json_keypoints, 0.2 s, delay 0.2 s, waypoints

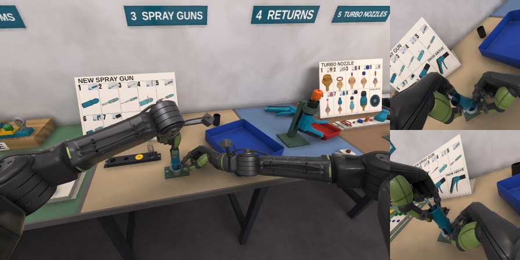R 534 -67 823, 2 88 -48, 100 -1 1, 4, tips 15 33 124, 16 61 125, 6 44 74, -10 40 66, -21 40 59. L 546 -35 887, 1 2 -100, -100 1 -1, 14, tips 15 -27 124, 15 -68 125, 7 -45 63, -10 -43 56, -22 -42 51. Base. Head -11 35. Camera 109 -19 1282, 80 -16 -58, -20 -98 0
{"right": {"points": [532.4, -172.8, 880.5, 522.0, -67.2, 823.2, 546.3, -67.4, 823.5], "thumb": [15.3, 32.8, 124.0], "index": [15.7, 60.5, 125.2], "middle": [6.2, 43.7, 74.2], "ring": [-9.8, 40.2, 66.0], "little": [-21.2, 39.6, 59.1]}, "left": {"points": [545.1, -36.6, 1006.6, 529.0, -34.6, 886.5, 563.0, -34.9, 886.7], "thumb": [14.7, -27.1, 124.1], "index": [14.7, -67.5, 125.2], "middle": [6.8, -44.6, 62.6], "ring": [-9.8, -42.8, 56.1], "little": [-21.9, -42.0, 50.8]}, "base": [0.0, 0.0, 0.000], "head": [-0.199, 0.620]}

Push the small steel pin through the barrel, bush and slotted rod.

{"right": {"points": [532.5, -169.8, 880.4, 521.8, -64.3, 823.0, 545.6, -64.5, 823.1], "thumb": [15.1, 32.8, 124.7], "index": [15.6, 60.9, 125.3], "middle": [6.4, 43.7, 73.3], "ring": [-9.8, 40.3, 65.7], "little": [-21.9, 39.6, 58.6]}, "left": {"points": [545.1, -36.6, 1006.0, 535.8, -34.7, 886.0, 556.1, -34.9, 886.1], "thumb": [16.2, -38.3, 121.3], "index": [16.8, -56.8, 122.9], "middle": [6.8, -44.3, 63.5], "ring": [-10.0, -42.6, 56.0], "little": [-21.2, -41.0, 51.5]}, "base": [-0.1, -0.4, 0.000]}
